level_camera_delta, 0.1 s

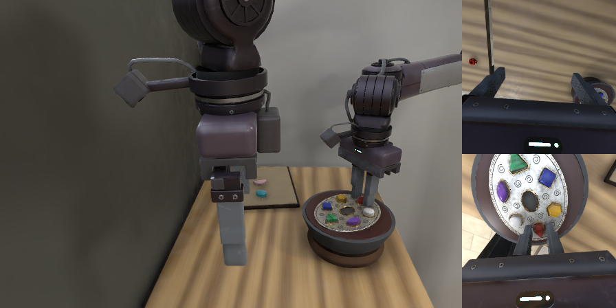R 242 365 540, 0 100 0, -38 0 92, 22. L -6 202 281, 0 100 0, 8 0 100, 110. Base. Camera 461, -3 42 91, 100 7 0

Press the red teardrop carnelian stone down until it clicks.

R500497500500500500500 L500500500 B500500500
